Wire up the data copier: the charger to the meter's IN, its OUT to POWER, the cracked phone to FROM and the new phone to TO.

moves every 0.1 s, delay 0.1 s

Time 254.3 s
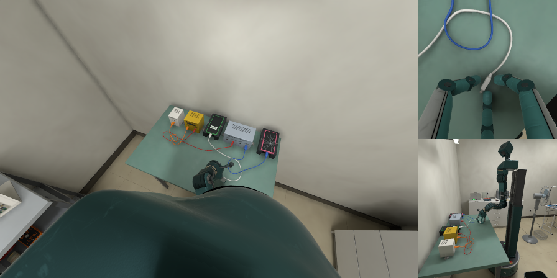C558 R518692311526596511476518404029t500477652i520512652m481511652e517647224 E530557

hold
Rt500505500i496498500m503498500
Rt500504500i496497500m503498500
Rt500504500i496498500m503498500
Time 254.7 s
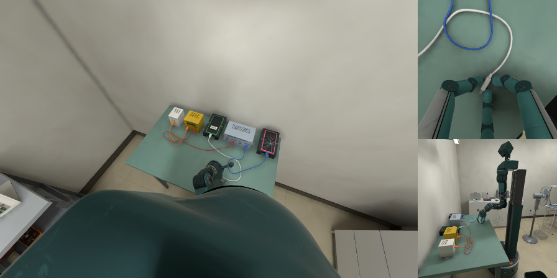C558 R518692310526596511476517404018t500483652i516509652m485509652e517647224 E530557

Rt500505500i496497500m504498500
Rt500499500i495497500m499500500
Rt500499500i495497500
Ri494496499
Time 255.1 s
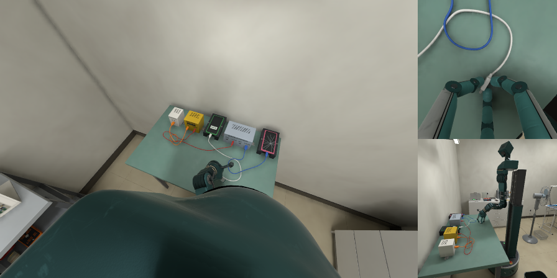C558 R518692310526596511477517404014t500483653i512507654m486508652e517647224 E530557

Rt500504498i497498498m503498499
Rt500508497i494497496m508496497
Rt500510496i493496495m509495496
Rm507496497
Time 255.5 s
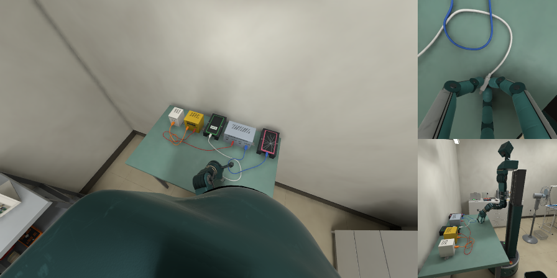C558 R518692310526596511477517404010t500484653i510505652m489506651e517647224 E530557

Rt500507497i494496496m505497497
Ri494496497
Ri495496497
Ri495495497m504497498
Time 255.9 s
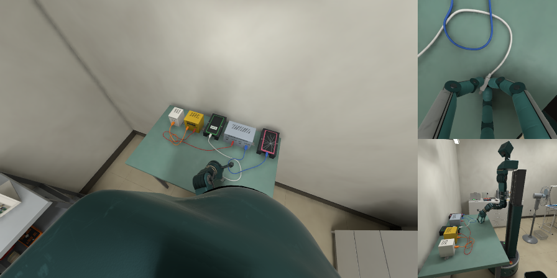C558 R518692310526596511477517404009t500484653i509505652m489506651e517647224 E530557

Rt500508497i495495497m504497498
Ri495495497m503497498
Ri495495497m504496498
Ri495494497m503496498
R500499500i495494497m503496498
R500498500500501500500i496494496m503496497
R499496503500504500500i496494496m503496497
R498495506500507500500t500508496i496494496m503496498
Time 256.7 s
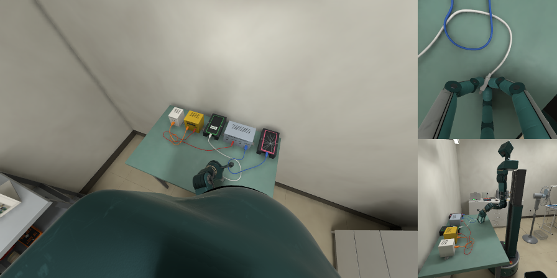C558 R518691311526596511475518405009t500484653i509505652m489506651e516647225 E530557

R496496512500513500500i496494497m503496498
R495497516500519500500i496494497m503496498
R493498520500524500500i496494497m503495498
R493499522499526500500i497494497m503495498
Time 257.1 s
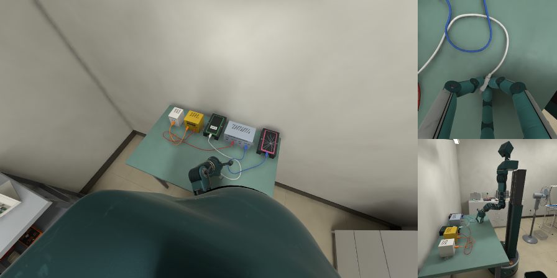C558 R516690316528596505455518412009t500484653i509505652m489506651e513648238 E530557

R493499523500527500500i497494497m502495498
R493499523500527500500i497493497m502495498
R493500523500527500500i497493497m502495498
R493500522500526500500i497494497m502495498
